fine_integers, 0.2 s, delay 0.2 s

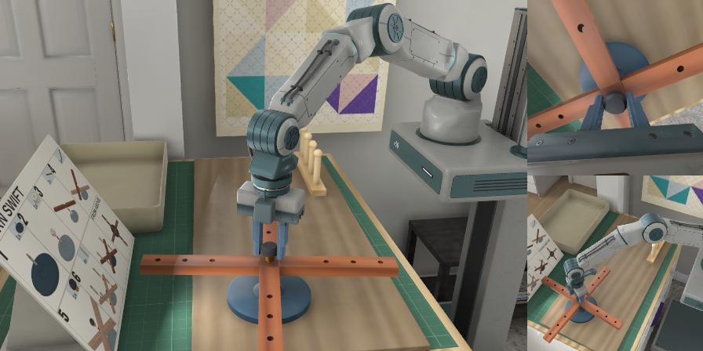R 603 415 919, 1 1 -100, -89 46 0, 33. Base. Camera 735 1203 1418, -14 -91 -40, -99 14 1
60251,41481,91910,-16285,26753,6,3255,0,0,0

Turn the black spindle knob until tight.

60280,41489,91879,-3791,31204,117,0,-1,0,4
